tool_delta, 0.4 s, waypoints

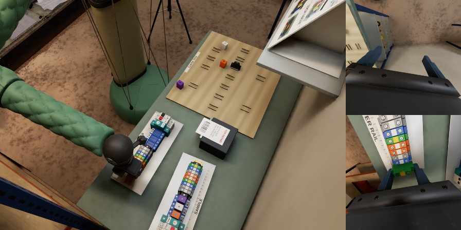R -156 879 277, 0 100 0, 88 0 -48, 53. L 484 700 1214, 0 100 0, 74 0 67, 110. Base. Camera 953, 0 86 50, 100 0 0

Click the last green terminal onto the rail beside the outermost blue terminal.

R502499536500500500490 L500499500500500500500 B500500500
